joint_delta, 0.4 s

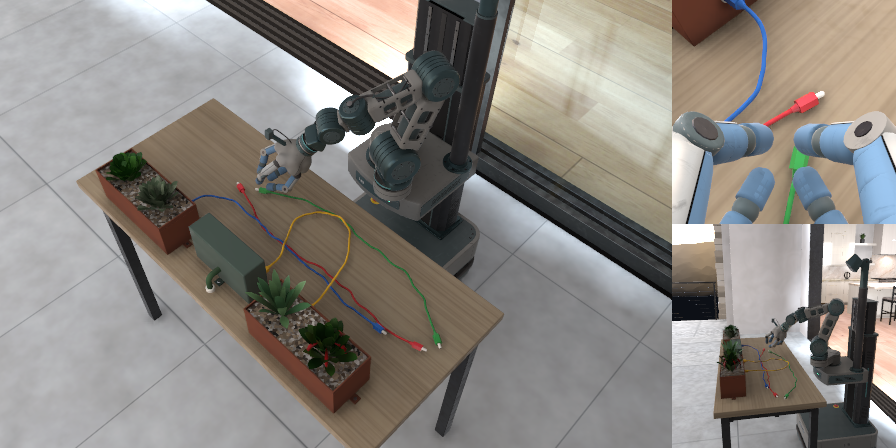R joints -43 66 -28 144 16 23 146, 463 -100 80, 48 -48 -74, -87 -12 -49, 28, tips 0 -24 158, 23 0 157, 0 23 158, -24 0 157. Torso joints 362. Camera 1175 915 1415, -43 -45 -78, -72 70 -1

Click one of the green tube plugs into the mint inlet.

R359562555511595458586499t500500500i501500500m500500500r499500501 T501
